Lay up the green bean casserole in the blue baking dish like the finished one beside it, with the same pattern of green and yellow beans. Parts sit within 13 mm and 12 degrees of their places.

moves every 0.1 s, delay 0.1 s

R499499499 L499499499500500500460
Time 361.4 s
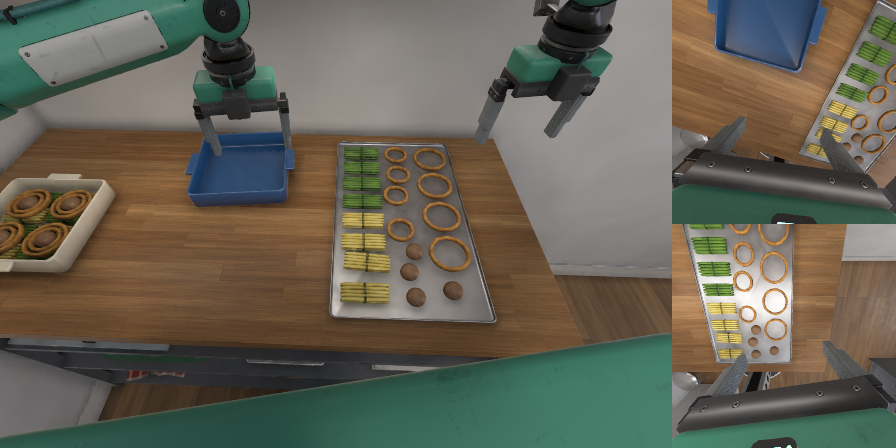C553 R568575351500600500599500514110e626494284 L460586359499600500599501514110e380542312

L499505499500504500460
L500514498500511499460
L499525498500515499469
L498533499500516500500
L494539502501517500500
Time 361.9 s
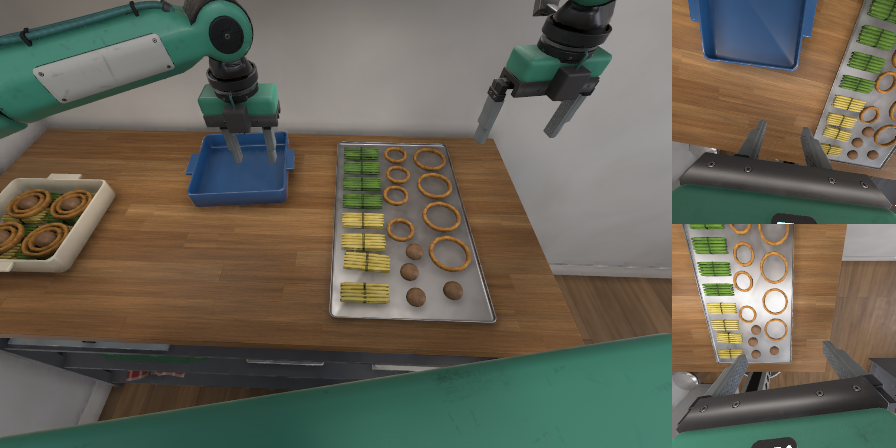C553 R568575351500600500599500514110e626494284 L459594359500600500600500498051e380546312

L488542506501517500500
L478537512500516500500e491517494
L468528518500516500500
L461518522500516500500
L457511524501516500500
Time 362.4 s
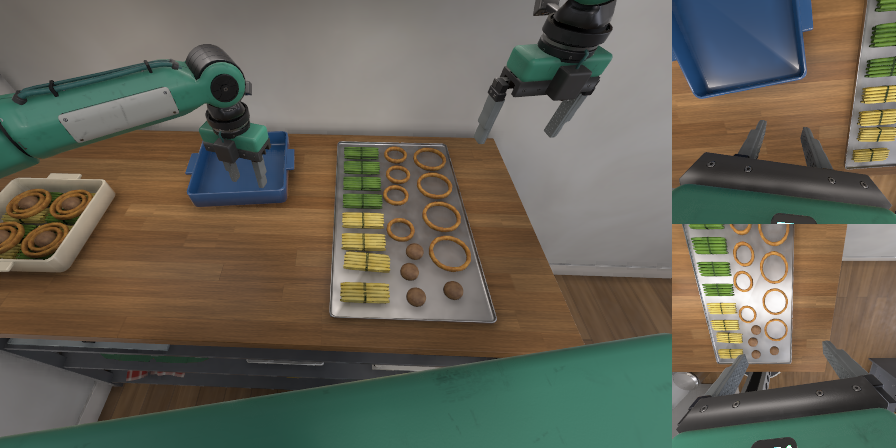C553 R568575351500600500599500514110e626494284 L449613365500600500594500467051e376556310

L457507525501516500500
L457507525500517500500
L457507525500517500500e496501497
L457506525501516500500
R500499498 L458506525501516500500
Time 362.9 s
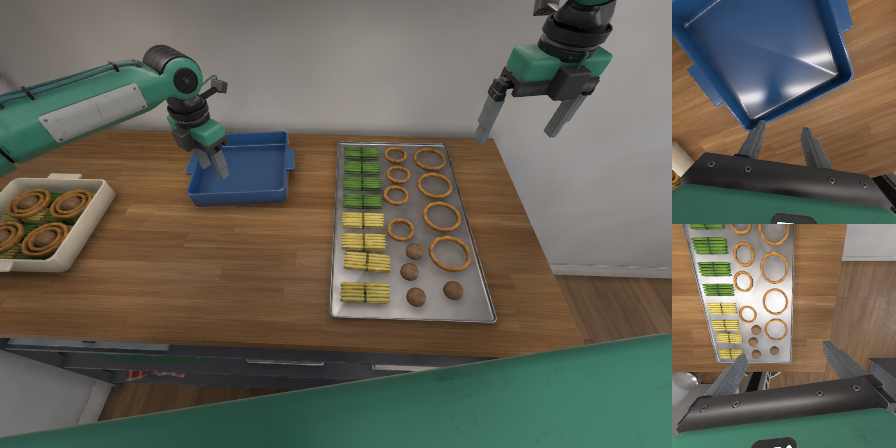C553 R568575351500600500599500514110e626494284 L424618381500600500578500438051e370559305

L458507524501517500500
L461506523501517500500
L465506520501516501500
L472505516500516501500
L480503511500516500500
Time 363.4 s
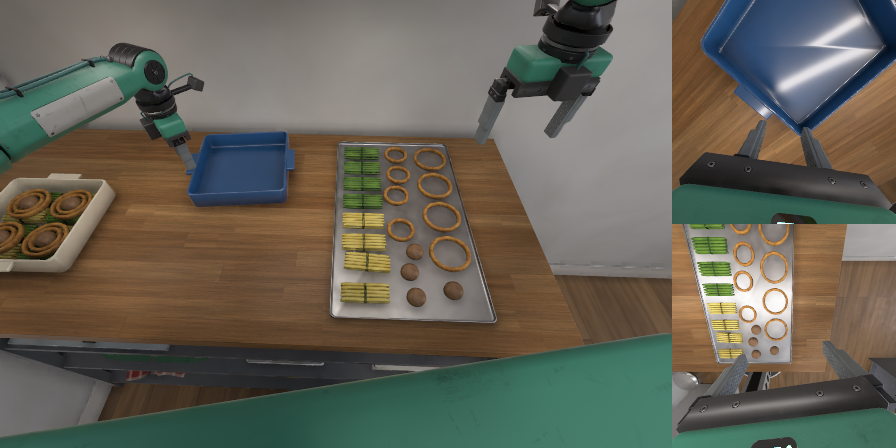C553 R568575351500600500599500514110e627494283 L405621392500600500559500419051e370561305

L488501507501512500500e505500504
L493501503501506501500e504499503
Le503498502
hold
hold
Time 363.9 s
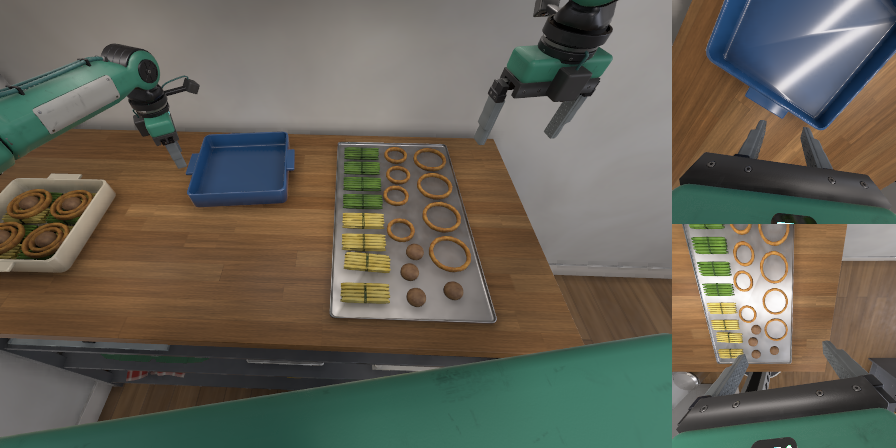C553 R568575351500600500599500514110e627494283 L401622395500600500546500411051e372560307

hold
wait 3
L500498498
hold
hold
hold
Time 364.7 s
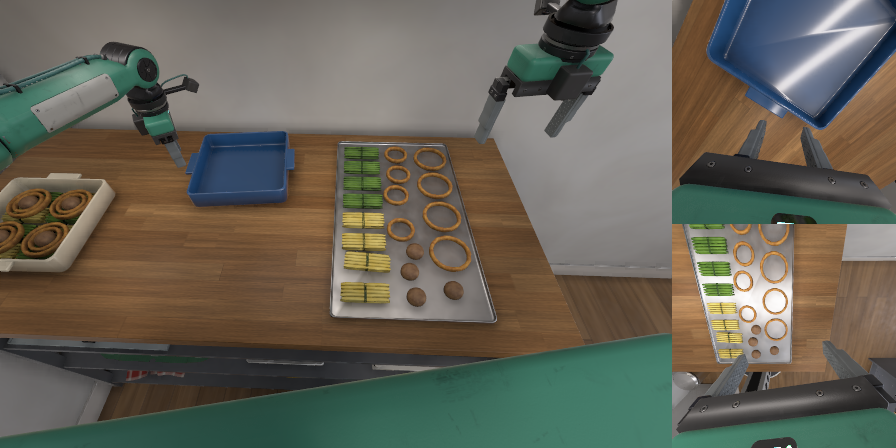C553 R568574351500600500599500514110e627494283 L401622395500600500547500411051e372560307

B500500499
B500499491
B500496478
B500494464
L503498499500500500500 B501491451
B501490440
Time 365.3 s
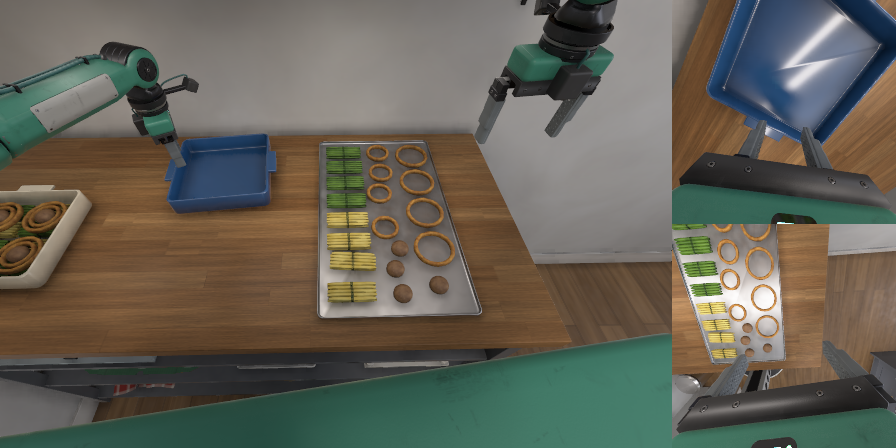C553 R568574351500600500599500514110e627494283 L401622395500600500547500411051e372560307

L501499499 B500488433
B500488428
B500488426
B500488428
B500489434
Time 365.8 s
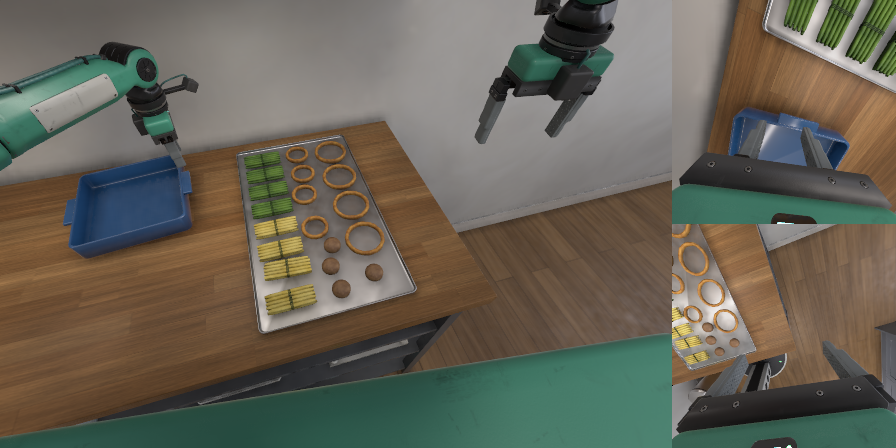C553 R568575351500600500599500514110e624494286 L401622395500600500547500411051e368560303

B501490441
B501492452
B500494465
B500497479
hold
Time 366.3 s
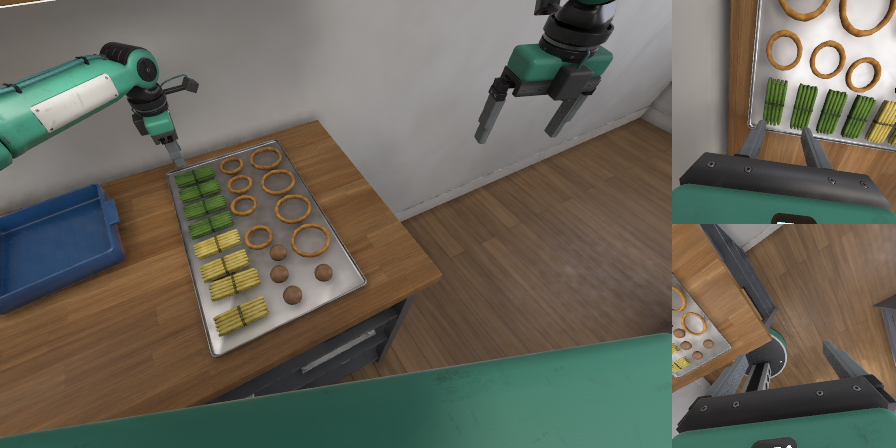C553 R568575351500600500599500514110e625494284 L400622395500600500547500412051e370560305

hold
hold
hold
hold
hold
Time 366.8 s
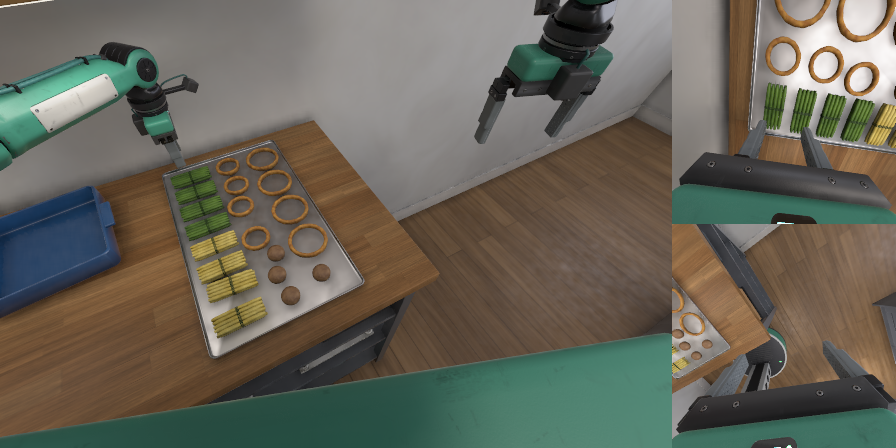C553 R568574351500600500599500514110e627494283 L401622395500600500547500412051e372560306

hold
hold
L497512506500500500497
L495525512
L496534512
L497533508
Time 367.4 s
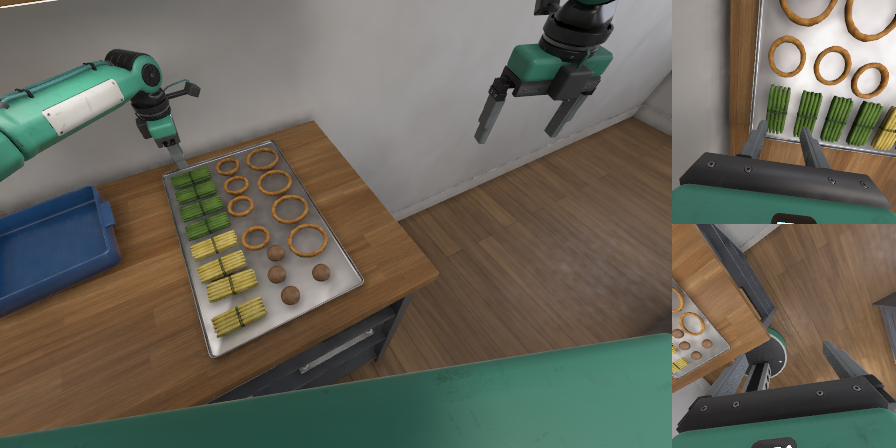C553 R568574351500600500599500514110e627494284 L399627398500600499547500411048e374563309

L499526503
L499518499501500500497
L500513498
L500513498500500500497
L500510500
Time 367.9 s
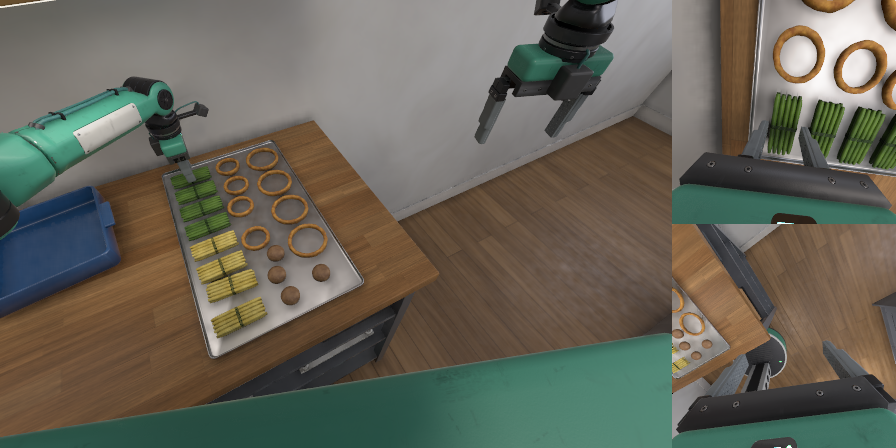C553 R568574351500600500599500514110e627494283 L399641400500600500546500411045e378570310

L500507499500500500497
hold
L500502498500500500497
hold
hold
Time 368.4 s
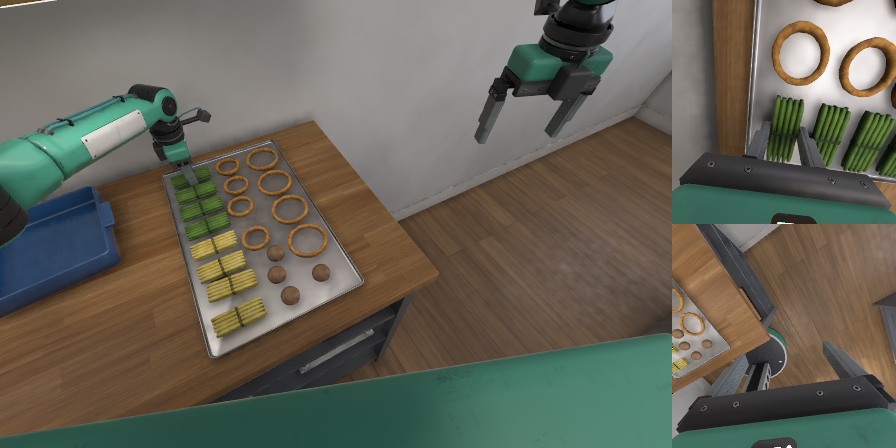C553 R568574351500600500599500514110e627494283 L399644400500600500546500411038e379572311

L499495499e502496501
L499489499e501492502
L499481499
L499477497500499500500
L496474495500493500500
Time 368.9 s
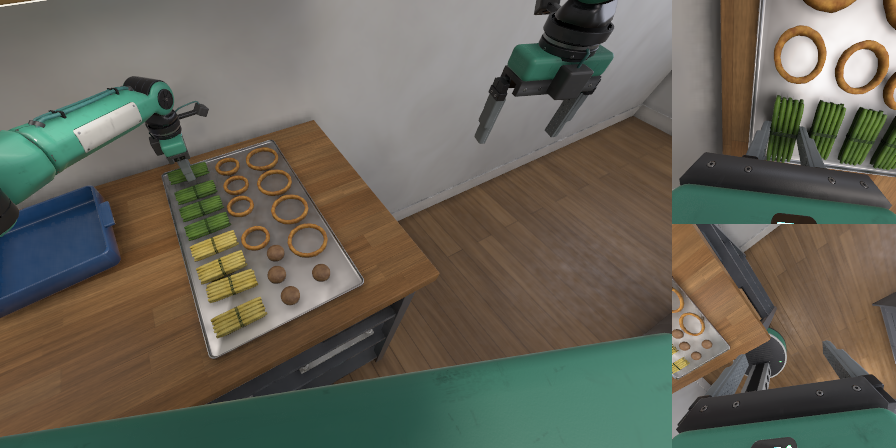C553 R568574351500600500599500514110e627494283 L398639400500600500547500412038e378569310

L492473493500485500500
L486476490500482500500
L481481487500482500500
L478486485500481500500
L477490484500481500500e484494487
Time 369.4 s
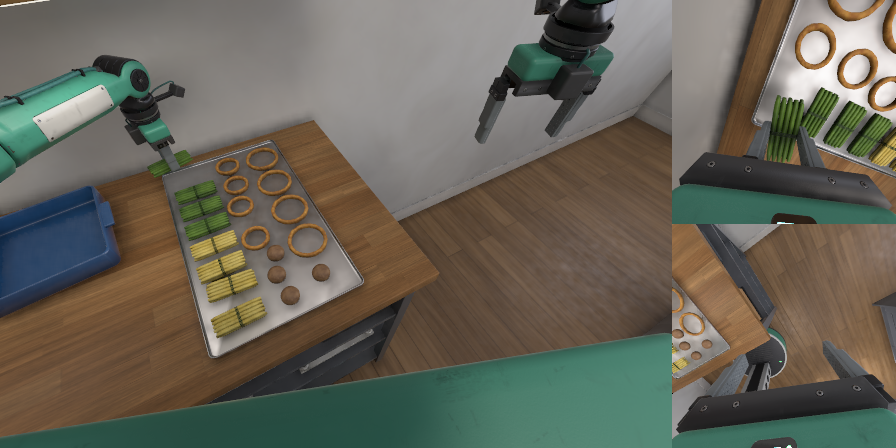C553 R568574351500600500599500514110e627494283 L392627396500600500569500428038e371563306

L476494483500482500500e484496486
L476496483500482500500e485499486
L476499483500482500500e486499487
L476499483500482500500
L475499483500482500500
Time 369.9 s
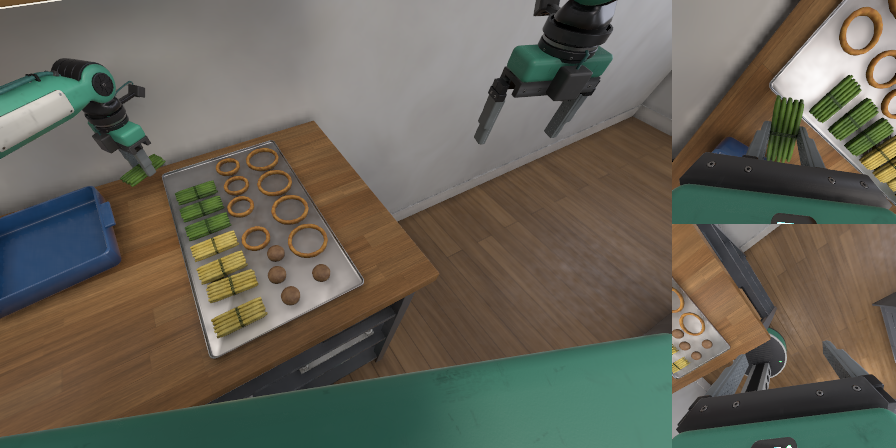C553 R568575351500600500599500514110e627494283 L379625387500600500590500456038e361561297

L476498483500482500500
L476499482499481500500
L476499482500482500500
L476499483500482500500
L476499483500482500500
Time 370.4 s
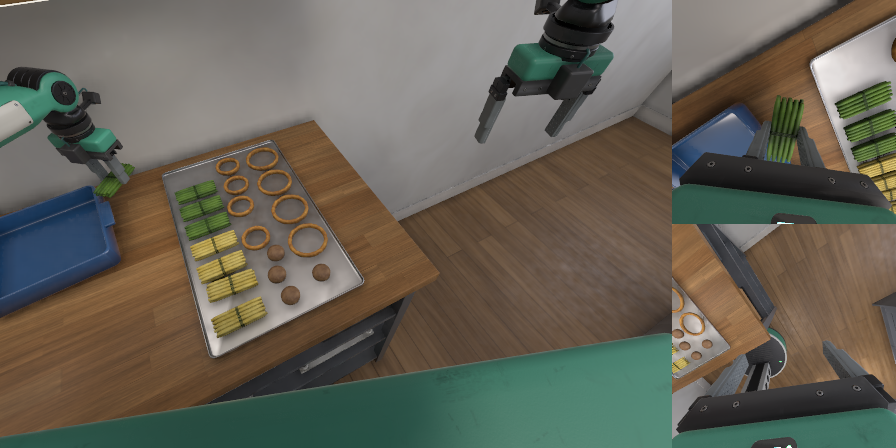C553 R568574351500600500599500514110e627494283 L366625378500600500599500488038e353561288

L476499483500482500500
L476500483500481500500e491499486
L476501483500481500500e492498487
L477502483500482500500e492498486
L480504485500482500500
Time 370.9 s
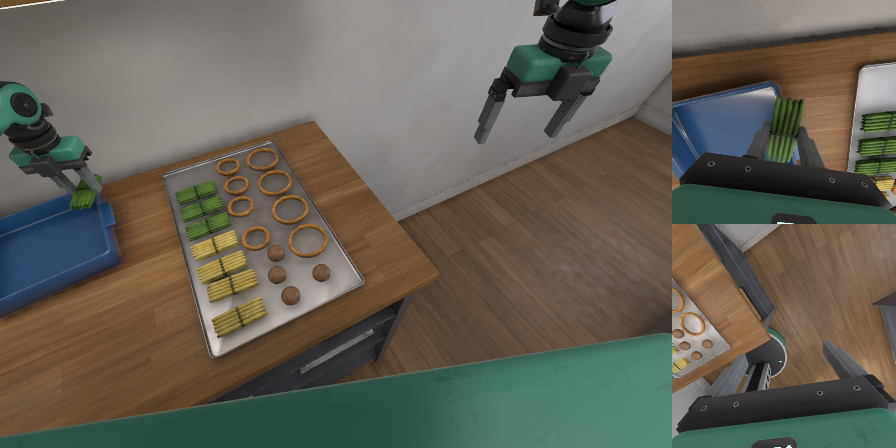C553 R568575351500600500599500514110e627494284 L353627370500600500597500523038e347562278

L484506488500482500500
L489507492500482500500
L494508495500483500500
L498504497500489500500
L500501498
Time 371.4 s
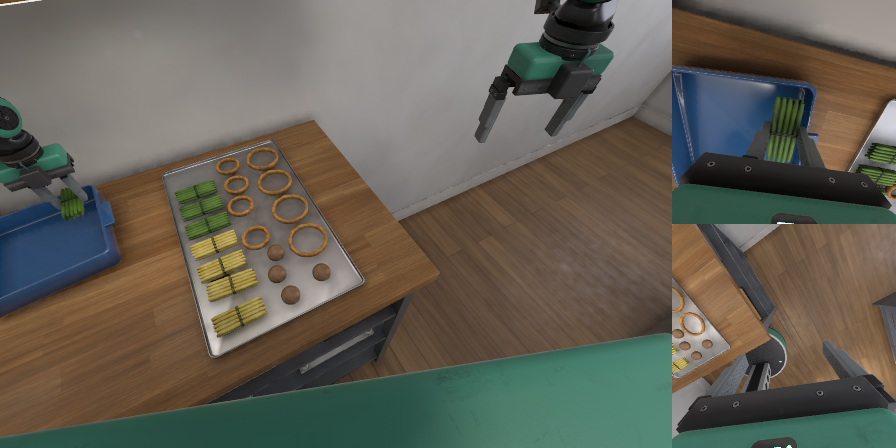C553 R568574351500600500599500514110e627494283 L346630366500600500585500553038e345562273

hold
hold
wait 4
L502498500
hold
hold
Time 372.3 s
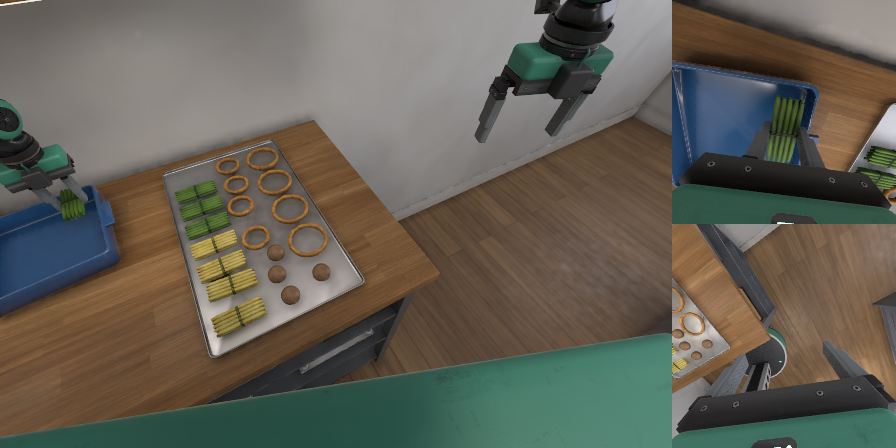C553 R568574351500600500599500514110e627494283 L346630366500600500584500554038e345562273

hold
L499507498500499500500
L498515497500498500500
L498518497
L499517499501499501500
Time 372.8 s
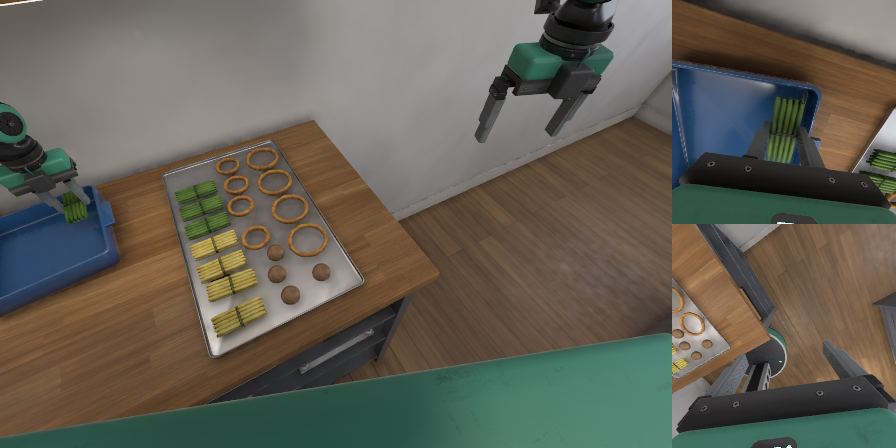C553 R568574351500600500599500514110e627494284 L346633365500600500584500555038e345563273

L501516499
L501513499
L501509499
L501506499500500500504
L501502499
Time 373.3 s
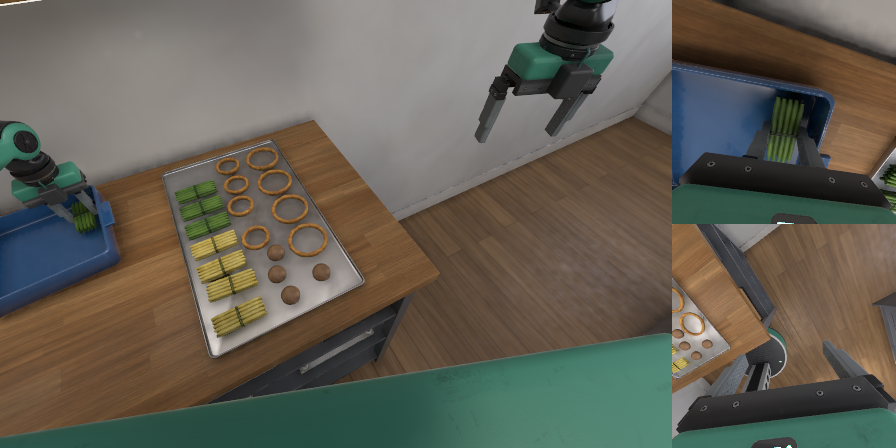C553 R568574351500600500599500514110e627494283 L346641365499600500583500556038e345566274

hold
hold
hold
L500499499
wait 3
L501491499
L501483499e500492502
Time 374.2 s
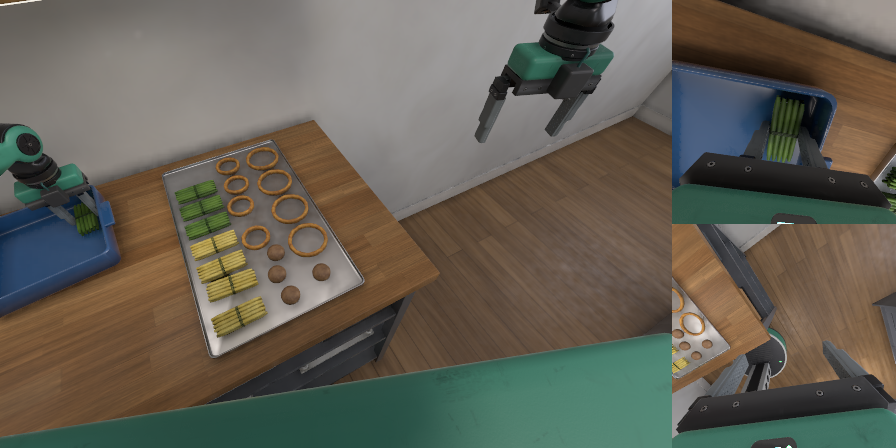C553 R568574351500600500599500514110e627494283 L346642365499600500583500556042e345567274

L500475499e499488500
L502472499500501499507
L510471497500508499500
L520472495500515500500
L529479492500518500500
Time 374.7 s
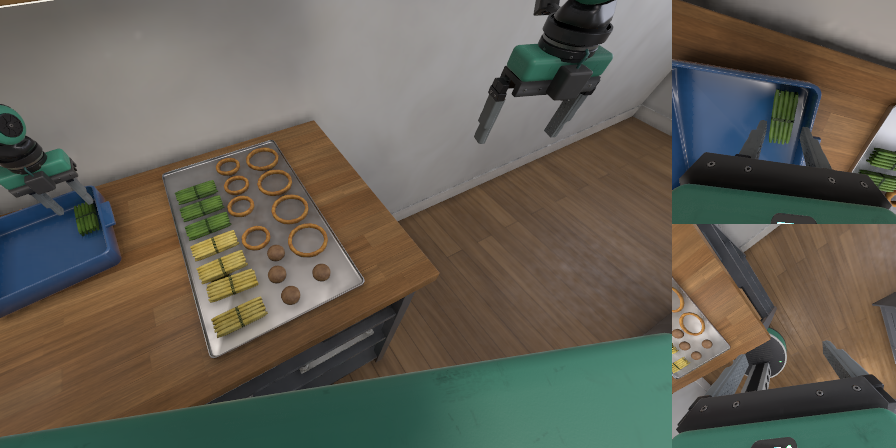C553 R568574351500600500599500514110e627494284 L347631365500600500586499552049e344562272

L535487491500519500500
L538493490500519500500
L538497490500519500500
L538499490500518500500e502499505
L538499490500518500500e502497505
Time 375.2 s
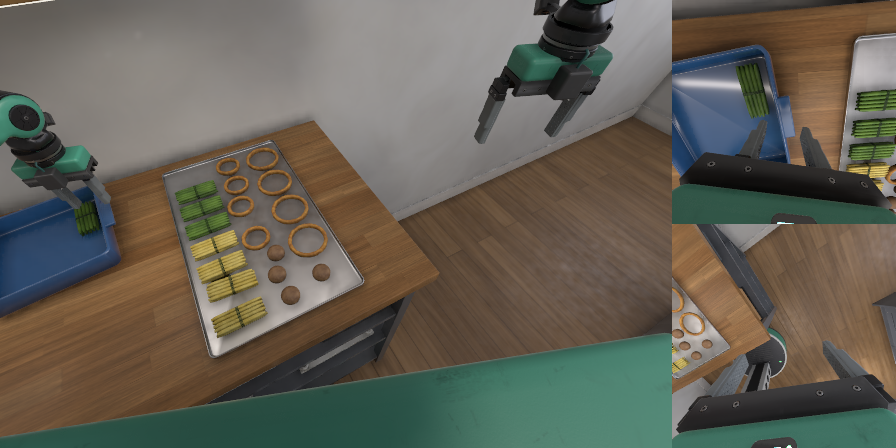C553 R568574351500600500599500514110e627494284 L367625360500600501599500516049e343560270

L538498490500519500500
L538499490499519500500
L538499490499518499500
L538499490500518499500
L538499490500519500500
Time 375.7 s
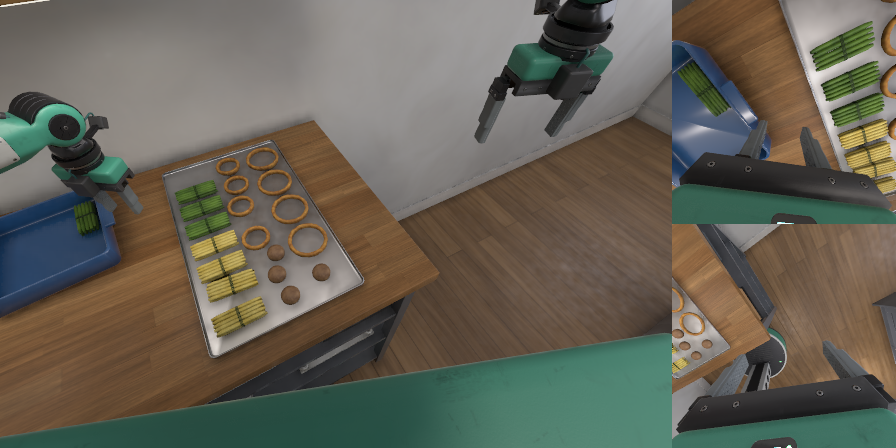C553 R568574351500600500599500514110e627494284 L385624356500600500599500485049e344560273

L538499490500519500500e506499512
L539499491500519499500e508497515
L538499491500518499500e509499516
L538499490500518500500
L537500490500518500500
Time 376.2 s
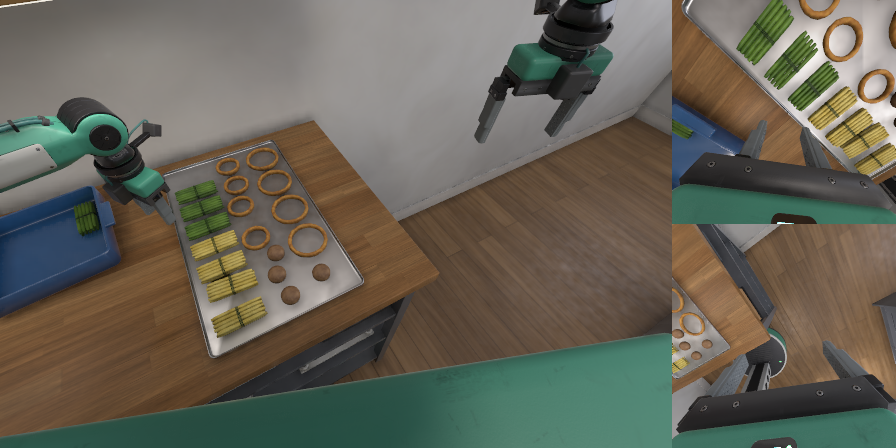C553 R568574351500600500599500514110e627494284 L406624351500600500588500452049e347559279

L538502490500519500500
L536506490500519500500
L530511492500519500500
L523515494500518499500
L514516495500518499500
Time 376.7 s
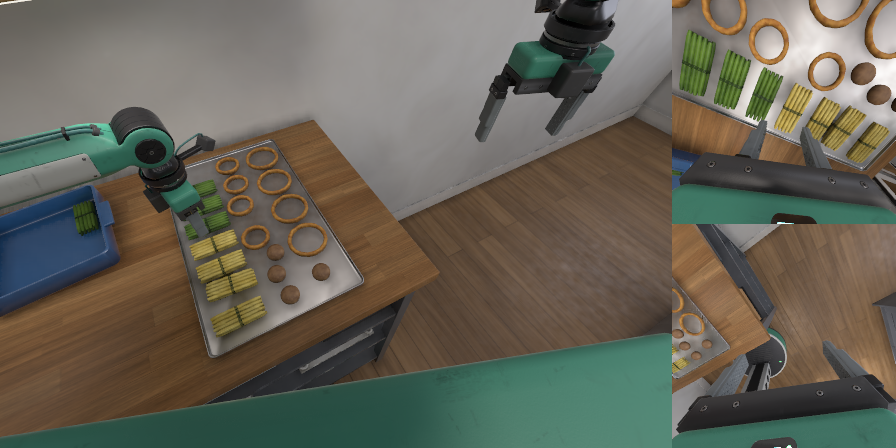C553 R568574351500600500599500514110e626494283 L424627346500600500566500425049e353562288

L506513497500517500500
L502508498500511500500
hold
hold
hold
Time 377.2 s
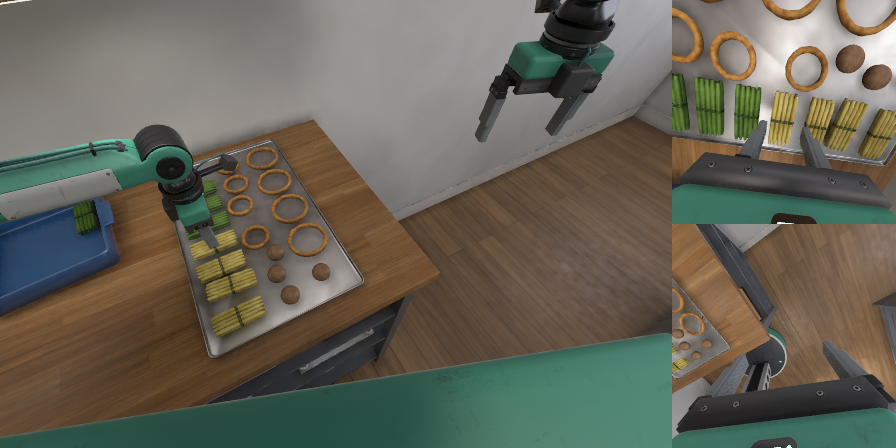C553 R568574351500600500599500514110e627494283 L428633345500600499546500411049e355564290

hold
hold
L499500499
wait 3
L498509499
L497518500501500500497e501505500
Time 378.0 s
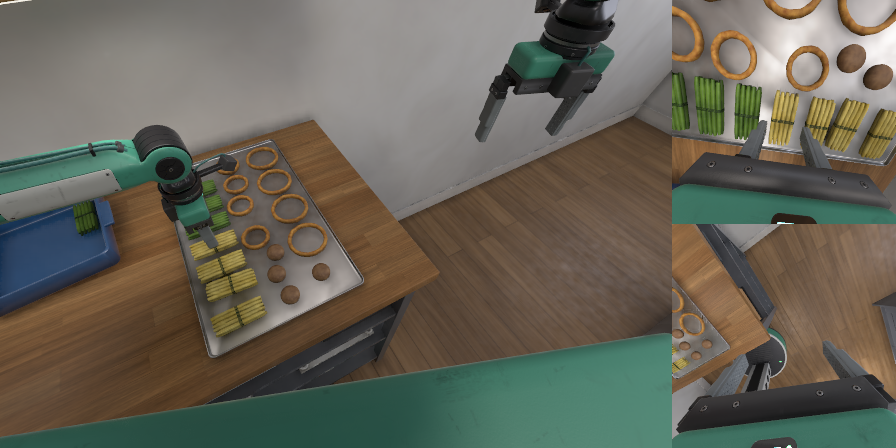C553 R568574351500600500599500514110e626494283 L428634345500600500547500412049e355565290

L498521500
L499517499500499500497
L500513498
L500508499501500500497
L500504499
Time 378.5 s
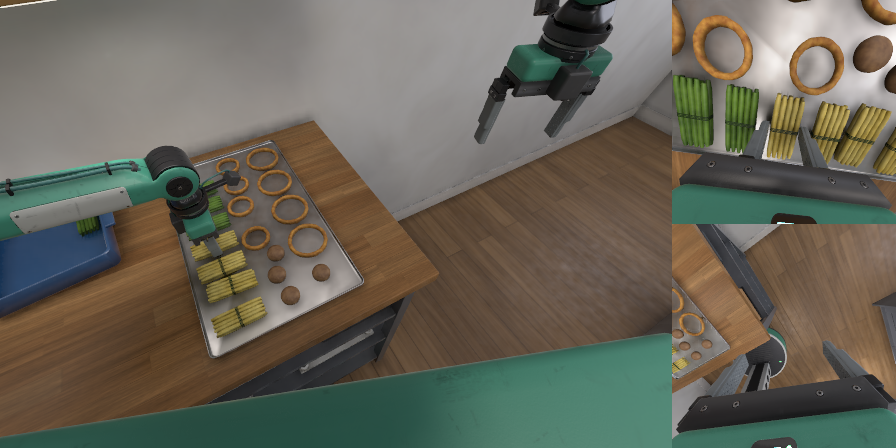C553 R568575351500600500599500514110e627494284 L427643345500600500547500412040e356569290

L500501499500500500497
hold
hold
L499492499
L499483499
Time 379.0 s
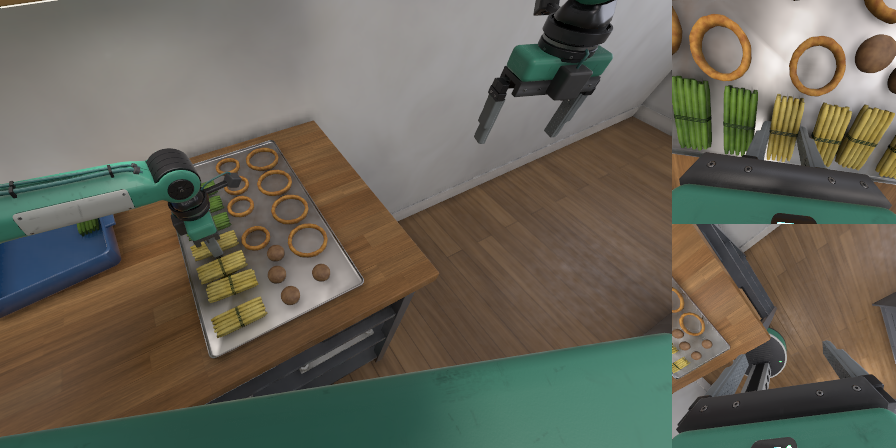C553 R568575351500600500599500514110e627494284 L427644345500600500547500412038e356569290

L498475499
L496470500500499500500
L486469501500493500500
L476471502500485500500
L467478503500482500500e487487483
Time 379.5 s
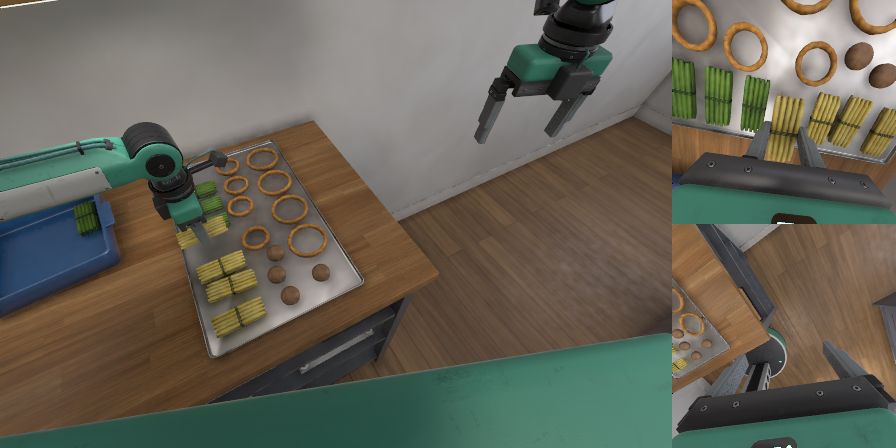C553 R568575351500600500599500514110e626494284 L422629346500600500557500418038e352563286

L463486504500481500500
L460492505500481500500
L460497504500482500500
L460499504500482500500
L460499505500481501500
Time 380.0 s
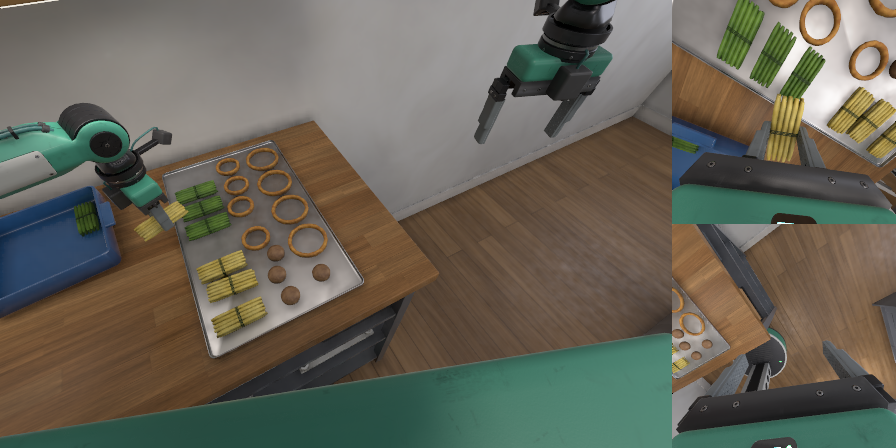C553 R568575351500600500599500514110e627494284 L403625349500600500579500439038e346560277

L459499505500481501500
L460499504500482500500e494496488
L460499504500482500500
L460499504500482500500
L460499505500482501500
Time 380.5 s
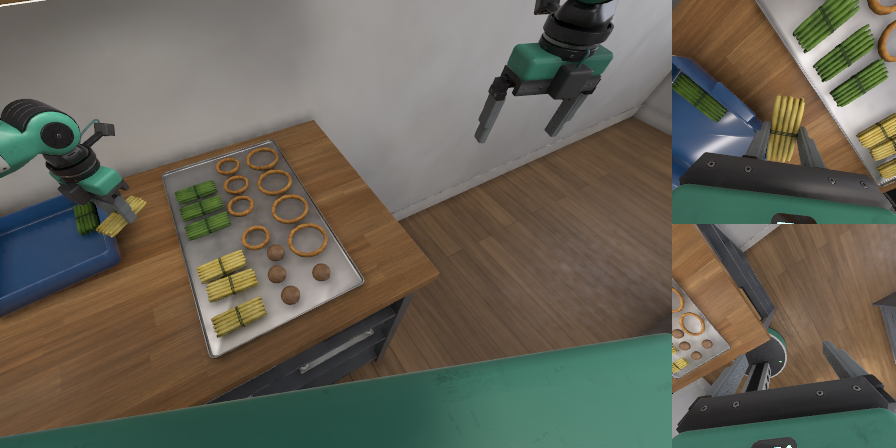C553 R568574351500600500599500514110e627494284 L381625352500600500595500470038e342559269

L460499505500481501500
L460499504500481500500
L460499504501482500500
L460499504501482501500e499497498
L460498504500481501500
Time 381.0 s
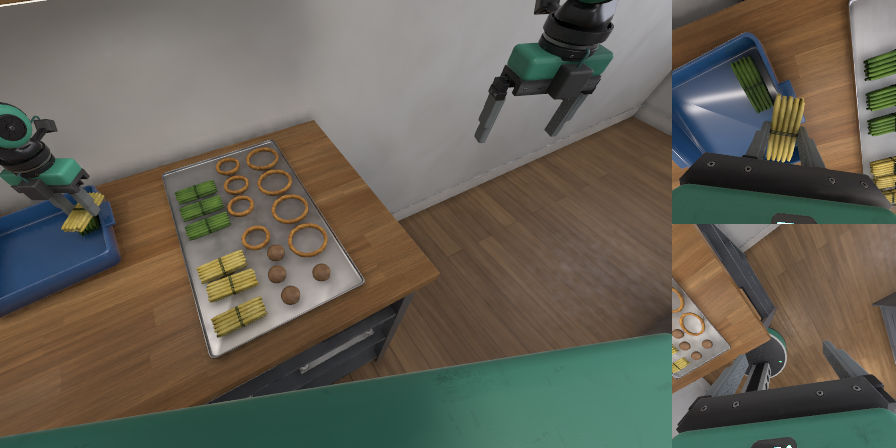C553 R568574351500600500599500514110e627494284 L357625355500600500600500507038e340559264

L460499504500481500500
L461501505500482500500
L465504504500482501500
L472506503500482501500
L481508502500482500500
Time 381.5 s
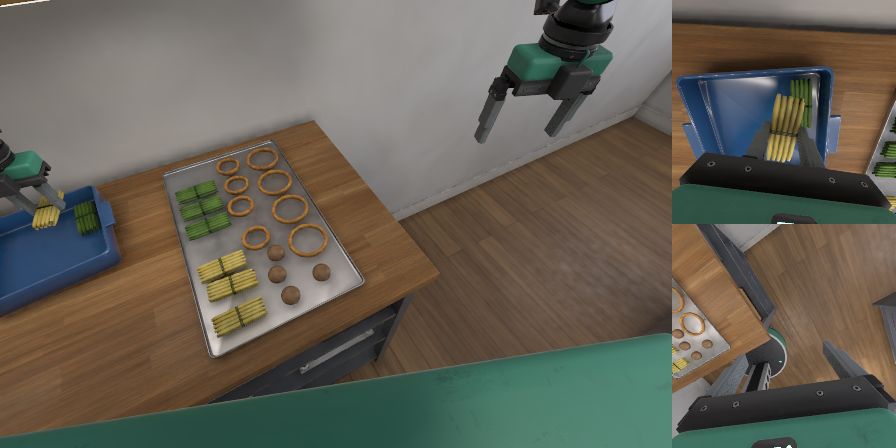C553 R568574351500600500599500514110e627494284 L339626357500600499593500538038e341560265

L489508501501483500500
L495506500501489501500
hold
L501500499
L501499499
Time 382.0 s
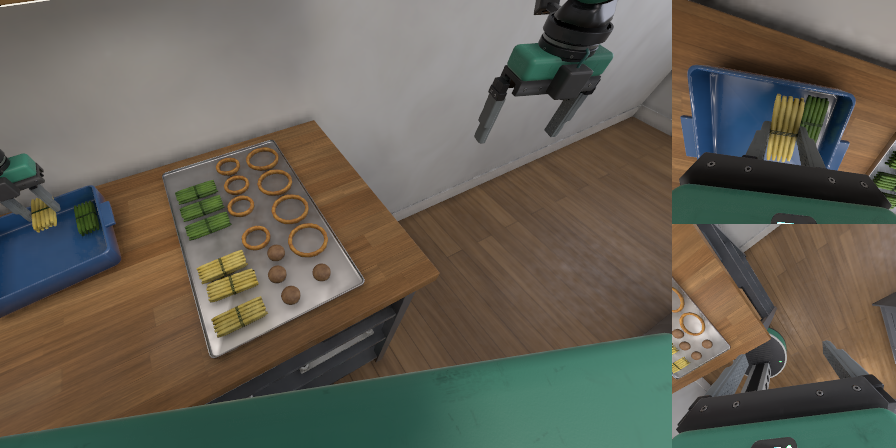C553 R568574351500600500599500514110e627494284 L335630358500600500583500555038e341562266

hold
L501498499500500500500
hold
hold
hold
L502498499
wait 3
L500507499
